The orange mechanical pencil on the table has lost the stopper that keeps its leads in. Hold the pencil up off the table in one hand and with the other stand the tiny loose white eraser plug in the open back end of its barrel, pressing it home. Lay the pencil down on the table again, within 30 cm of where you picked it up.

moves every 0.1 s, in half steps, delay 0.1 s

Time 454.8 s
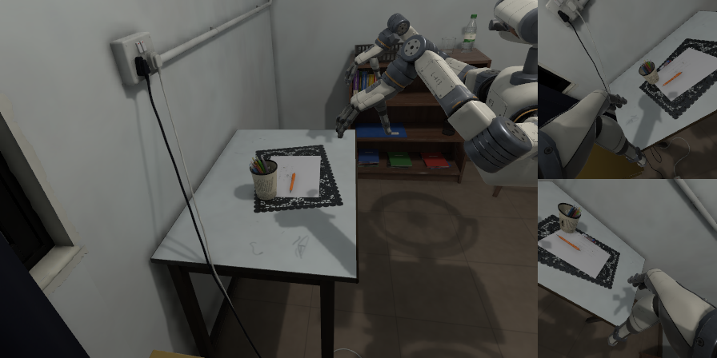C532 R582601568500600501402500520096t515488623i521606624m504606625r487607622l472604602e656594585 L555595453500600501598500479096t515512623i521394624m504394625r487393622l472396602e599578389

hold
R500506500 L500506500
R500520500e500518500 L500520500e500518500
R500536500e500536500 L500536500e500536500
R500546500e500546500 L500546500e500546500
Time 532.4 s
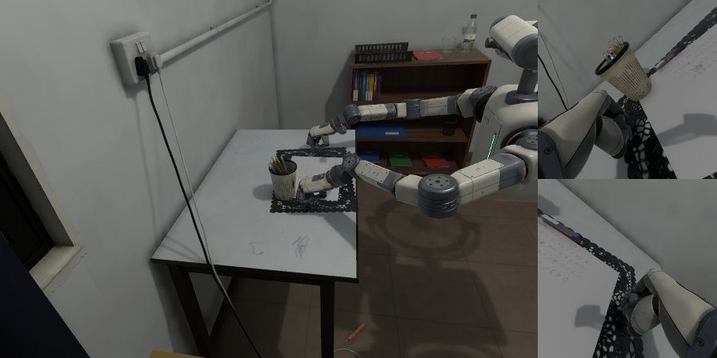C532 R531667564475597507407474526000t521544580i517548625m506543574r490540566l478539560e632633570 L517668478475596508592526472000t521456580i517452625m506456574r490460566l478461560e587619409

R446506516 L470510510i499496501
R447506518501500502500i500503500 L472510510
R451506517 L474510509499500498500
R458506514i500502500 L475508507i499497501
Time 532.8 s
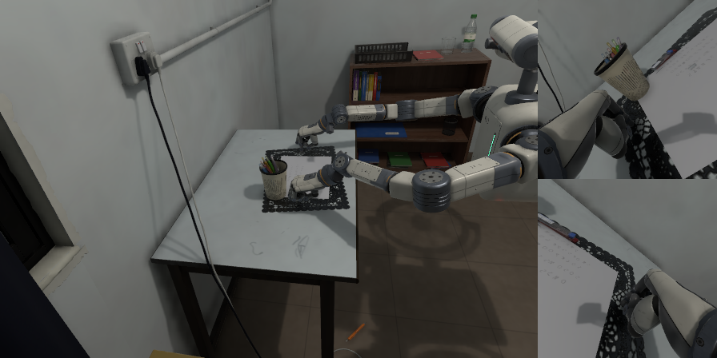C532 R518668568475597506407474526000t521544580i517548625m506543574r490540566l478539560e620629560 L510668481475596508592527472000t521456580i517452625m506456574r490460566l478461560e586619416

R467504509i499505501 L480510505
R479504507i499505501 L488508502
R489500506 L494506502
R497496503i499506501 L497500499
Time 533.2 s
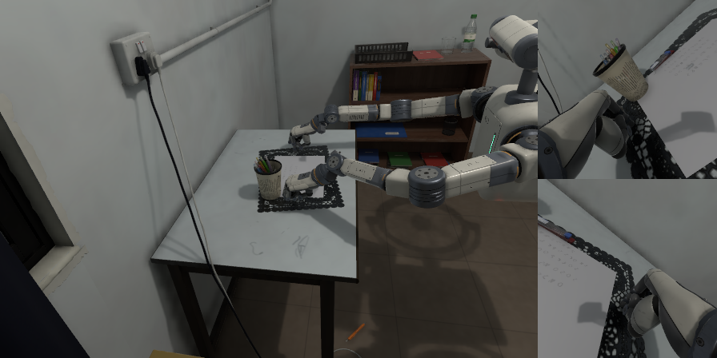C532 R513668569475597506407474526000t521544580i518546624m506543574r490540566l478539560e615627555 L507668482475596508592526472000t521456580i517451625m506456574r490460566l478461560e585619419

R498482501 L499486498i499498500
R502466499 L503468497i500499500
R523448498i500502501 L521448493i500502499e503472472
R546436499 L541436484i501504499e505460454
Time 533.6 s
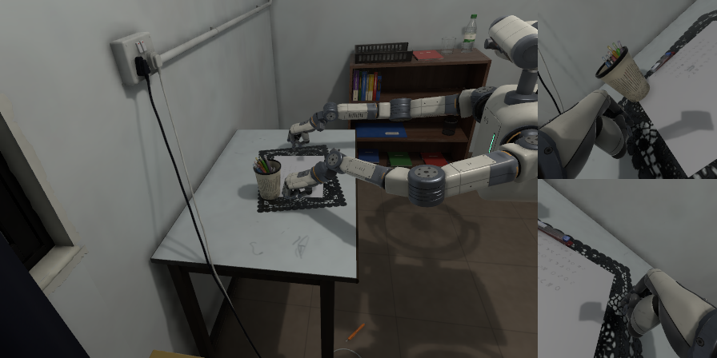C532 R512664569475597507407474526000t521544580i517548624m506543574r490540566l478539560e615625555 L507665482475597508592526472000t521456580i517449625m506456574r490460566l478461560e585618418

R560432496i500501500e555490566 L556430478i501504499
R561432494i500499500 L558432478
R547448494 L543448485i499500500
R527472497i500499500 L525470491i500499500
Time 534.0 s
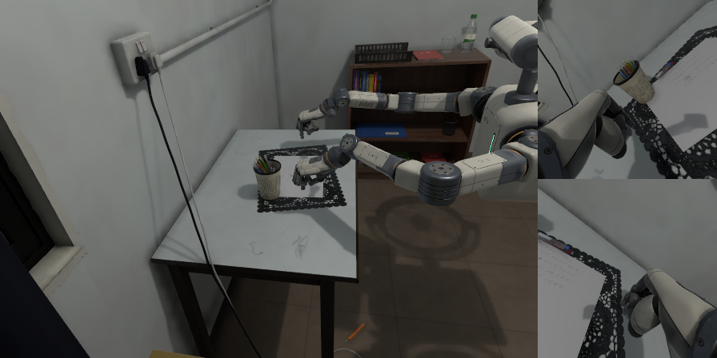C532 R524650569474596508407473526000t521544580i517548625m506543574r490540566l478539560e625624568 L517650478475596507592527472000t521456580i518453624m506456574r490460566l478461560e587610407

R511488501 L509488497
L504496499
Li500502500
hold
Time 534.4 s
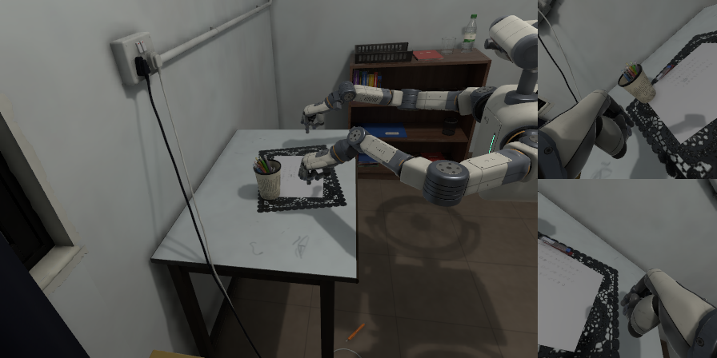C532 R528646569475596507407474526000t521544580i517548625m506543574r490540566l478539560e628623571 L521646476475597507592526472000t521456580i518452624m506456574r490460566l478461560e588608405

R502500499 L504500499
R520498497 L518498492i500499501
R544494498499500498500 L536492481
R573490498 L558488471500502500500
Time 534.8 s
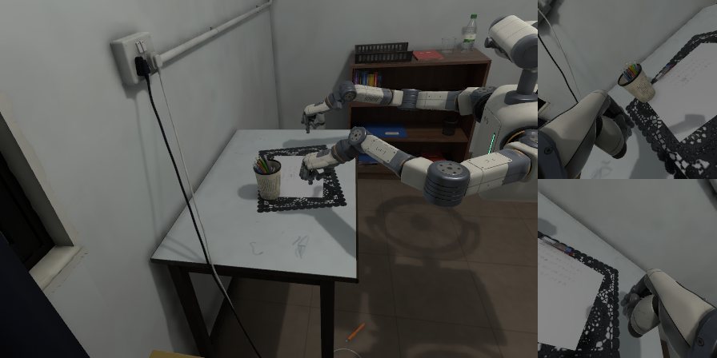C532 R529646569475596507407474526000t521544580i517548624m506543574r490540566l478539560e629623572 L522646476475597507592526472000t521456580i518454624m506456574r490460566l478461560e589608403

R592488496499502498500 L577486465499504498500
R600488495499502496500 L584486462499506496500
R602488494496502495500 L584488462498506494500
R602490496495504493500 L585490464495510493500
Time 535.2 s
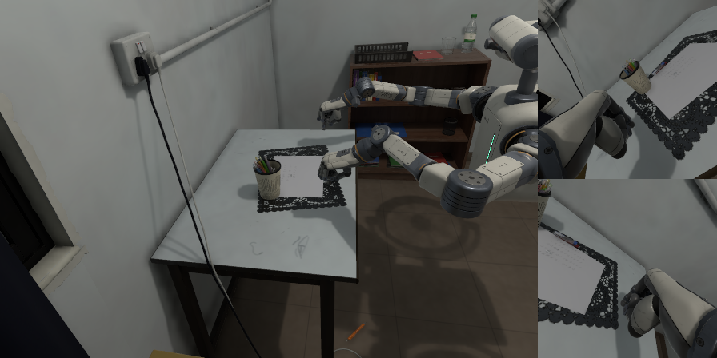C532 R547643568476597507407474527000t521544580i517548624m506543574r490540566l478539560e644623580 L537643469476597508592525469000t521456580i518454624m506456574r490460566l478461560e595607392

R603492498497504492500 L587492464495512493500e543490447
R603496498497506491500 L589500463495516491500e548488449
R601500499494506489500 L588508465494518487500
R602508501494508487500 L586518468493522486500
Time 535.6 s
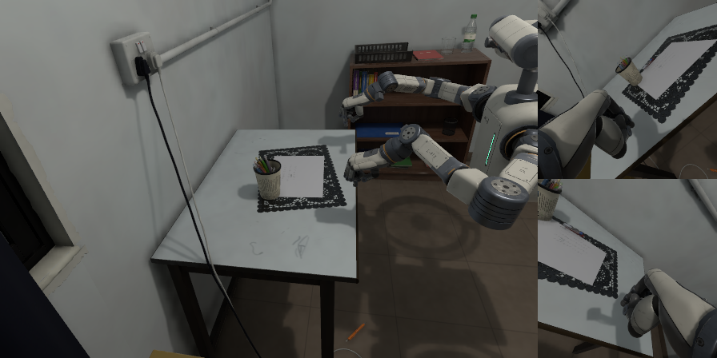C532 R570641568480598507407479531000t521544580i517548624m506543574r490540566l478539560e662618586 L556642461481598507590521461000t521456580i518454624m506456574r490460566l478461560e604606380

R600514501494510487500 L581528470492526484500
R596528503493510486500 L572548475490526484500
R591542505492512484500 L561566481490526484500
R578562505493512486500 L546580486494522487500
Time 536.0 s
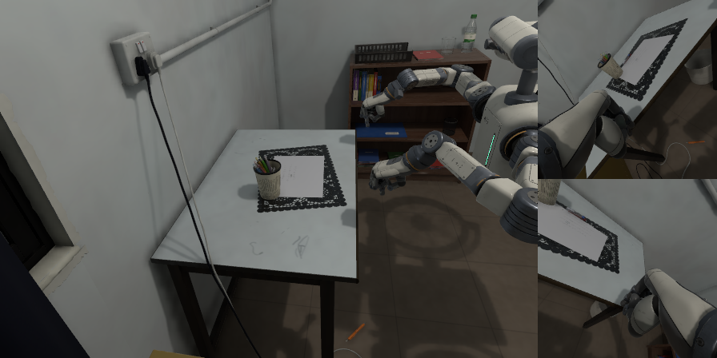C532 R591645568489599504408488537000t521544580i517548624m506543574r490540566l478539560e682607586 L574648454491600504583509445000t521456580i518454624m506456574r490460566l478461560e615607372

R561576504495510487500e542476486 L531586491497516491500
R540584505496506489500 L518586496495510493500
R520578504498504494500 L508576497497506497500
R511562502499502496500 L504556499
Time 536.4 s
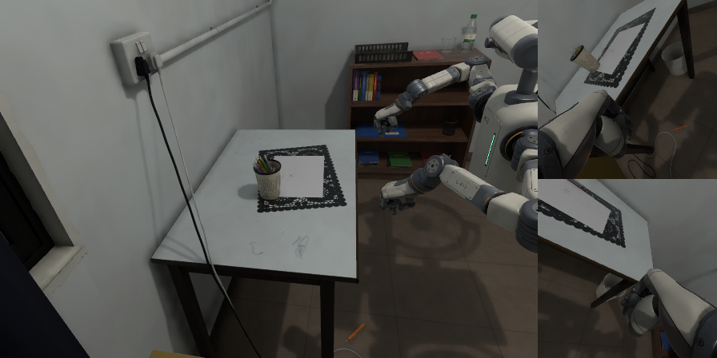C532 R606662569499600500410499544000t521544580i517548624m506543574r490540566l478539560e691601583 L582668452500600500575500434000t521456580i518454624m506456574r490460566l478461560e618613370

R504540501 L502536499500502500500
R500520500 L500518500
R500506500
hold
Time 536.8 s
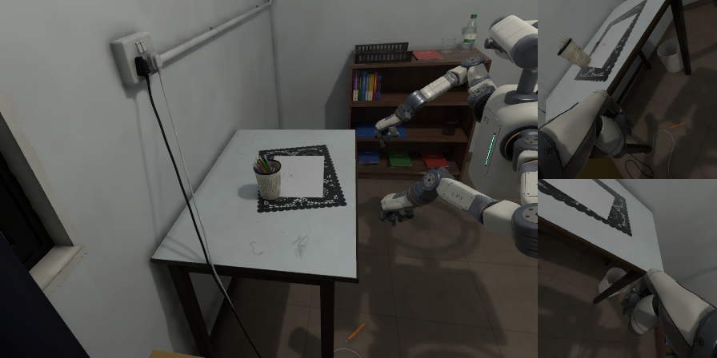C532 R606670569500600499411500545000t521544580i517548624m506543574r490540566l478539560e690602583 L582675452500600500574500433000t521456580i518454624m506456574r490460566l478461560e618615370

hold
E501502
E510519
E526548
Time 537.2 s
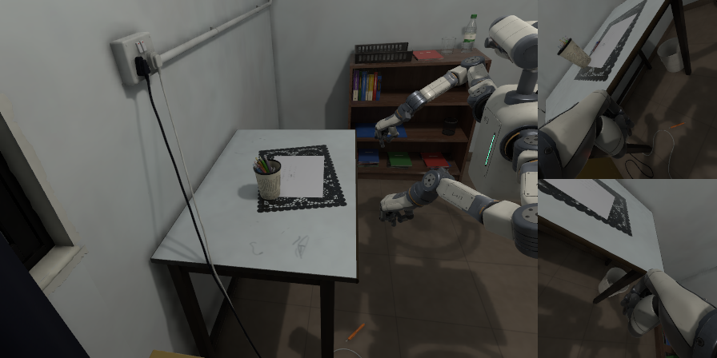C532 R607670569500600500411500545000t521544580i517548624m506543574r490540566l478539560e690602583 L582675452500600500575500433000t521456580i518454624m506456574r490460566l478461560e618615370

E542579
E551595
E547589
E533562
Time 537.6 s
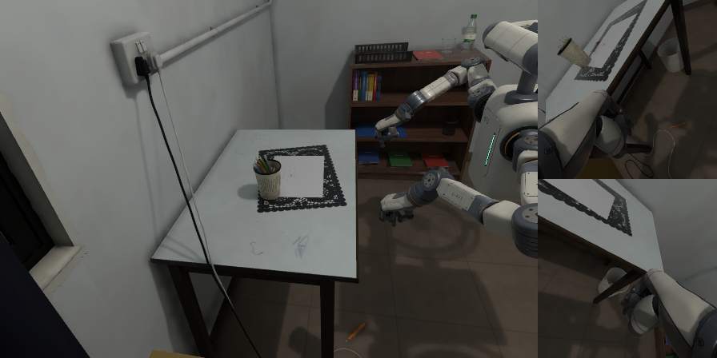C532 R607670569500600500411500545000t521544580i517548624m506543574r490540566l478539560e690602583 L582675452500600500575500433000t521456580i518454624m506456574r490460566l478461560e618615370

hold
hold
hold
hold
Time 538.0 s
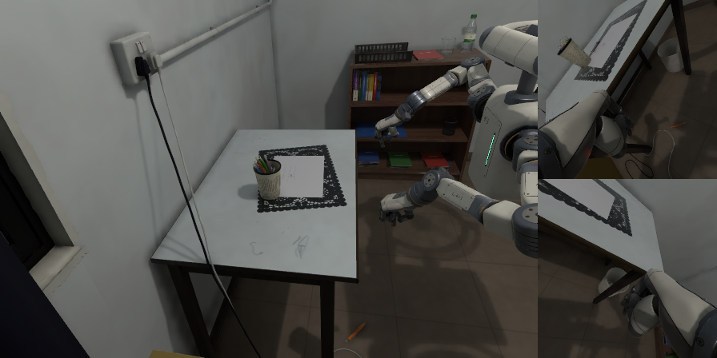C532 R607670569500600500411500545000t521544580i517548624m506543574r490540566l478539560e690602583 L582675452500600500575500433000t521456580i518454624m506456574r490460566l478461560e618615370

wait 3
Lt500499503i499492502
Lt498505524i497476505
Lt496526542i497456503l501500500
Lt494550538i498455500
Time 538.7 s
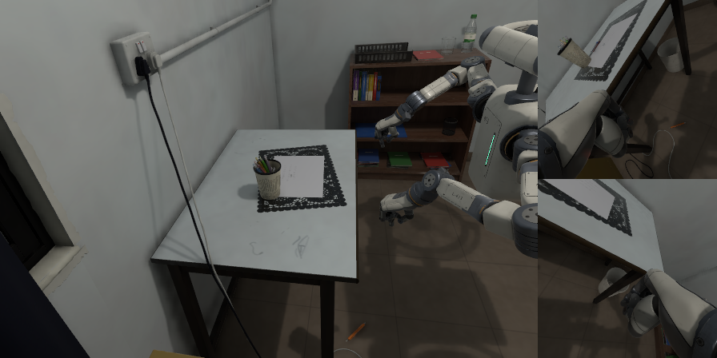C532 R607670569500600500411500545000t521544580i517548624m506543574r490540566l478539560e690602583 L582675452500600500575500433000t520457594i516441627m506456574r490460566l478461560e618615370

Lt496550519i500462495
Lt499529503
Lt500512498
Lt500505499i500493498
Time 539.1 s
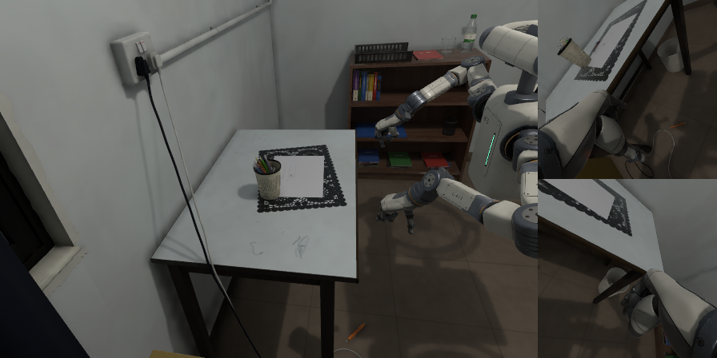C532 R607670569500600500411500545000t521544580i517548624m506543574r490540566l478539560e690602583 L582675452500600500575500433064t516507624i515400626m506456574r490460566l478461560e618615370

hold
Lt500503500
R500504500 L500504500
R500510500e498512500 L500510500e500506500
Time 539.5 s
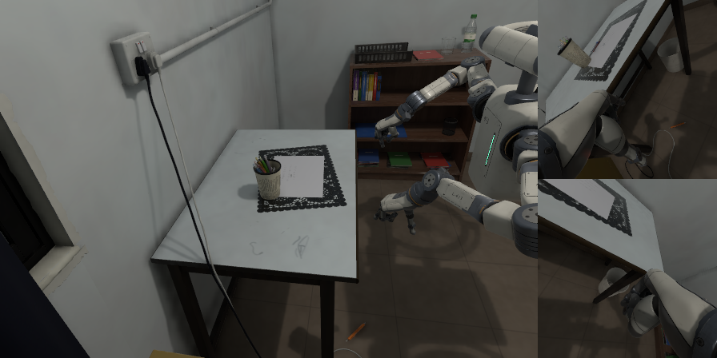C532 R607670569500600500411500545000t521544580i517548624m506543574r490540566l478539560e690602583 L582675452500600500575500433071t515512623i515395624m506456574r490460566l478461560e618615370

R500518500e500520500 L500516500e500514500
R500522500e500526500 L500522500e498524498
R500528500e500530500 L500530500e498530498
R500534500e500536500 L502536500e500536500
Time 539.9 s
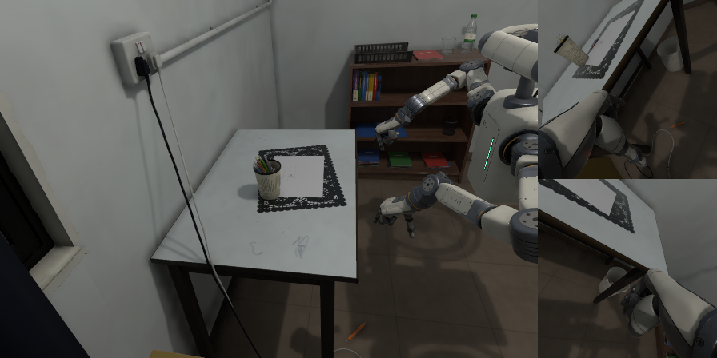C532 R607675569500600500411500545000t521544580i517548624m506543574r490540566l478539560e690607583 L582680452500600500575500433072t516512623i515395624m506456574r490460566l478461560e618619370

R500542500e498540500 L500540500e500540500
R500548500e496542502 L500548500e498544500
R500544500e496538502 L500546500e498540500
R500536500e498534500 L500536500e498534500
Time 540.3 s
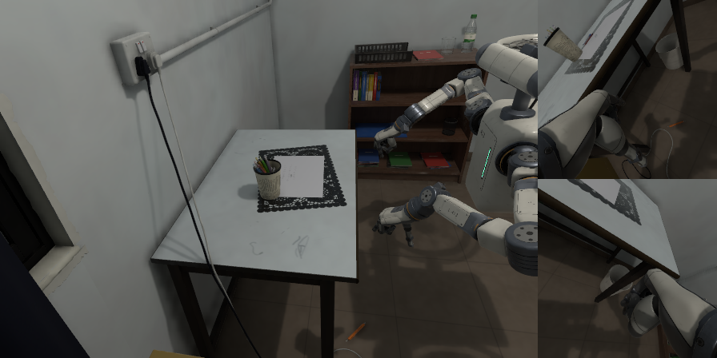C532 R607683569500600499411500545000t521544580i517548624m506543574r490540566l478539560e690614584 L582689452500600500575500433072t516512623i515395624m506456574r490460566l478461560e618626370

R500540500e498538500 L500538500e500536500
R500540500e498540500 L500538500e500538500
R500534500e500536500 L500536500e500536500
R500532500e500534500 L500534500e500534500
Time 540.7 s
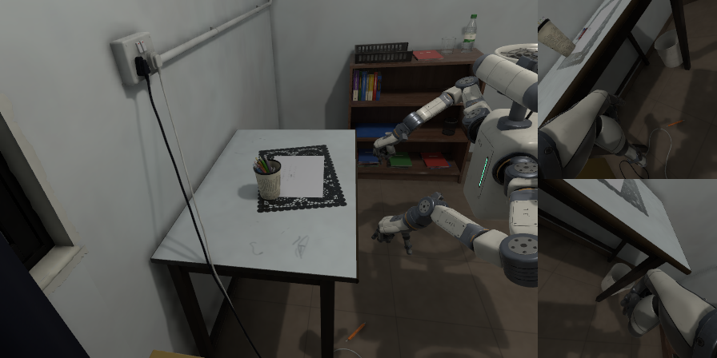C532 R606692569500600499411500545000t521544580i517548624m506543574r490540566l478539560e690622584 L582697452500600500575500433072t516512623i515395624m506456574r490460566l478461560e618634370

R500530500e500532500 L500530500e500532500
R500534500e498532500 L500532500e500532500
R502532500e500532500 L500532500e498534498
R500536500e500538500 L500536500e500538500
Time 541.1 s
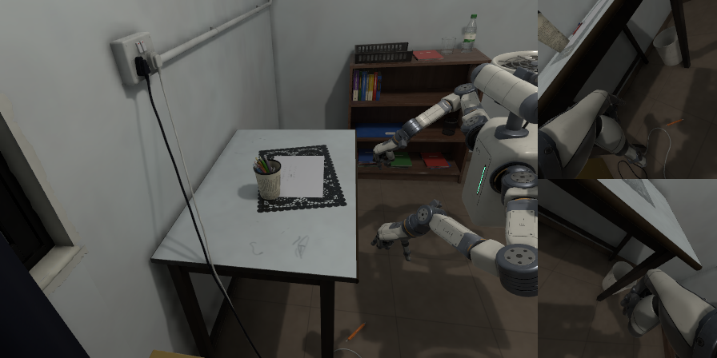C532 R606699569500600499411500545000t521544580i517548624m506543574r490540566l478539560e690629584 L582704452500600500575500433072t516512623i515395624m506456574r490460566l478461560e618641370

R500536500e500538500 L500536500e500536500
R500534500e498534500 L500534500e498532498
R500538500e498536500 L500536500e500536500
R500536500e500538500 L502536500e500538500
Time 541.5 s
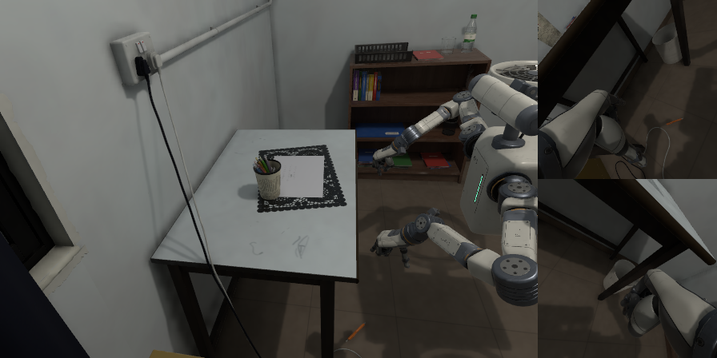C532 R606706569500600500411500545000t521544580i517548624m506543574r490540566l478539560e690636584 L582711452500600500575500433072t516512623i515395624m506456574r490460566l478461560e618648370

R500536500e500538500 L500536500e500538500
R500538500e498536500 L500538500e500538500
R500536500e498536500 L500538500e498538500
R500536500e500538500 L500536500e500538500
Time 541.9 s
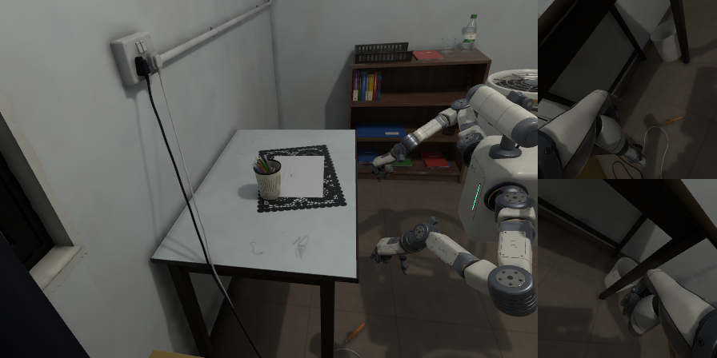C532 R606715569500600499411500545000t521544580i517548624m506543574r490540566l478539560e690647584 L582721452500600500575500433072t516512623i515395624m506456574r490460566l478461560e618659370

R500538500e500538500 L500538500e500538500
R500536500e500536500 L500536500e500536500
R500536500e500536500 L500536500e500536500
R500536500e498536500 L500536500e500536500
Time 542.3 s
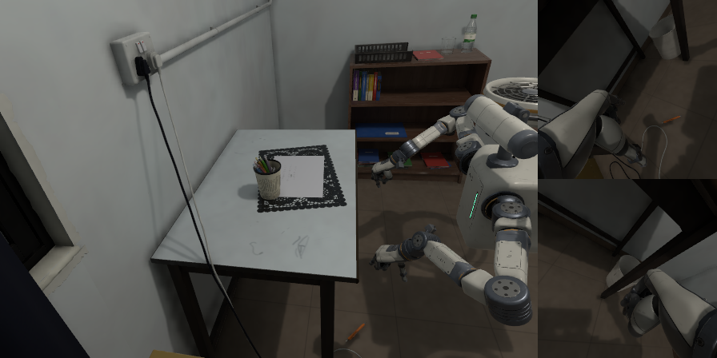C532 R606722569500600499411500545000t521544580i517548624m506543574r490540566l478539560e690653584 L582728452500600500575500433072t516512623i515395624m506456574r490460566l478461560e618665370

R500536500e498536500 L500536500e500534500
R500532500e500532500 L500532500e500532500
R500530500e500530500 L500532500e498532500
R500534500e500536500 L500534500e498536500
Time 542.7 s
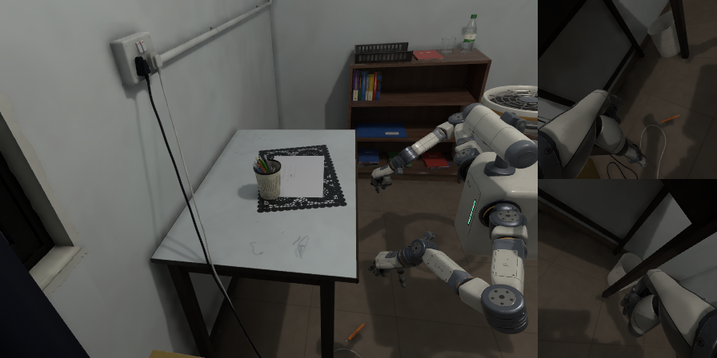C532 R606730569500600500411500545000t521544580i517548624m506543574r490540566l478539560e690660584 L582735452500600500575500433072t516512623i515395624m506456574r490460566l478461560e618672370

R500540500e500542500 L500538500e500540500
R500540500e500540500 L500540500e500540500
R500538500e500538500 L500538500e500538500
R500538500e500538500 L500538500e500538500
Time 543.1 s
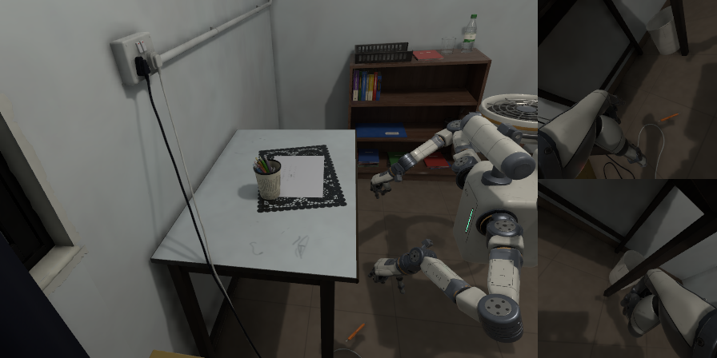C532 R606738569500600499411500545000t521544580i517548624m506543574r490540566l478539560e690668584 L582743452500600500575500433072t516512623i515395624m506456574r490460566l478461560e618680370

R502540500e500540500 L500540500e498540500
R500540500e500540500 L500540500e500540500
R500538500e498540500 L500538500e500540500
R500538500e498536500 L500538500e500536500
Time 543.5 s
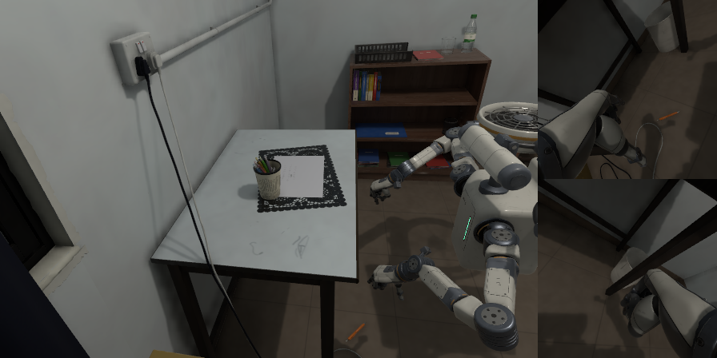C532 R606747569500600499411500545000t521544580i517548624m506543574r490540566l478539560e690677584 L582752452500600500575500433072t516512623i515395624m506456574r490460566l478461560e618689370

R500532500e500534500 L500534500e500534498
R500534500e500536500 L500534500e500534500
R500532500e500534500 L500532500e500534500
R500534500e498532500 L500532500e500532500
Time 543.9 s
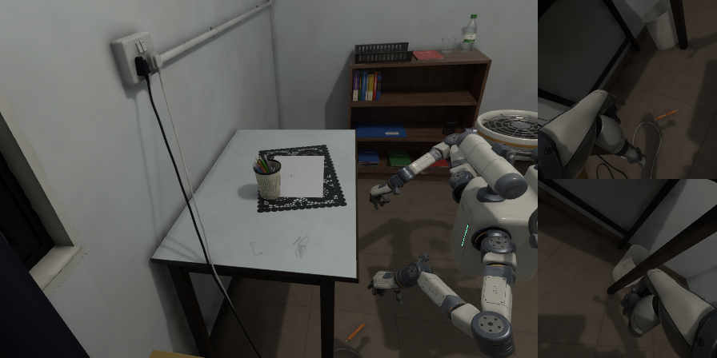C532 R606754569500600500411500545000t521544580i517548624m506543574r490540566l478539560e690684584 L582759452500600500575500433072t516512623i515395624m506456574r490460566l478461560e618697370

R500532500e498532500 L500532500e500532500
R500530500e500530500 L500530500e500530500
R500530500e500530500 L500530500e500530500
R500530500e500530500 L500530500e500530500
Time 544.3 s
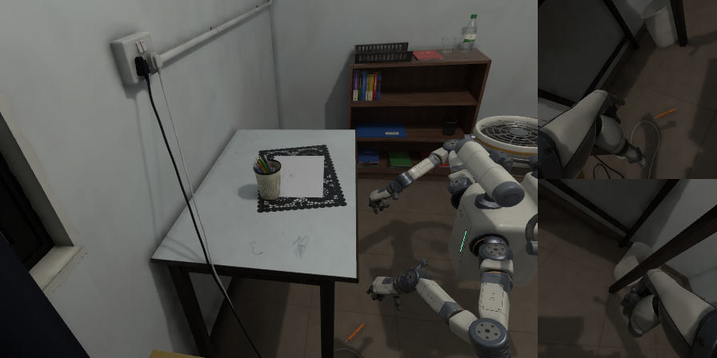C532 R606761569500600500411500545000t521544580i517548624m506543574r490540566l478539560e690691584 L582766452500600500575500433072t516512623i515395624m506456574r490460566l478461560e618703370

R500524500e500530500 L500524500e500530498
R500518500e504528498 L500518500e502526498
R500512500e502518498 L500512500e500514500
Le500506500
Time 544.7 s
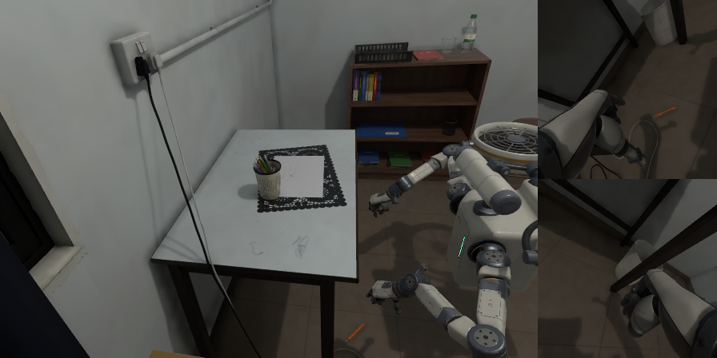C532 R606766569500600500411500545000t521544580i517548624m506543574r490540566l478539560e690698583 L582771452500600500575500433072t516512623i515395624m506456574r490460566l478461560e618710370

R500500500
hold
hold
L500504502t500497501i500501501
L495520512498502500500t500484501i500511501
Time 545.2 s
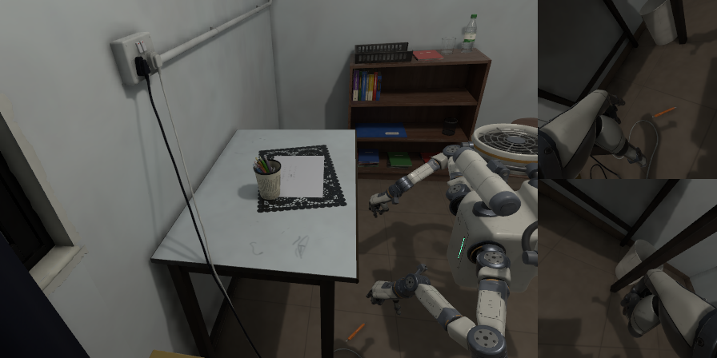C532 R607766569500600500411500545000t521544580i517548624m506543574r490540566l478539560e690698583 L582771452500600500575500433072t516512623i515395624m506456574r490460566l478461560e618710370

L488540523496504502500t500489501i500511501
L483564535496504504500t500489500i500515496
L477582544494506506500t500493495i500514488
L475592546494506506500t500489489i501514483
